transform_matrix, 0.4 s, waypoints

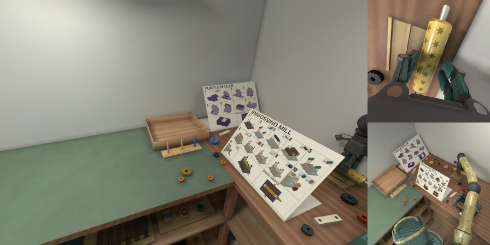R 1037 -291 54, 2 0 -100, 80 -60 1, 59. Base. Camera 127 49 598, 74 48 -47, 55 -84 0
matrix: 0.598 0.801 0.015 1.037 0.801 -0.598 -0.005 -0.291 0.005 0.015 -1.000 0.054; gripper: 0.059
base: 0.000 0.000 0.000

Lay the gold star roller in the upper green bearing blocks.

matrix: 0.598 0.801 0.018 1.036 0.802 -0.598 -0.007 -0.291 0.005 0.018 -1.000 0.039
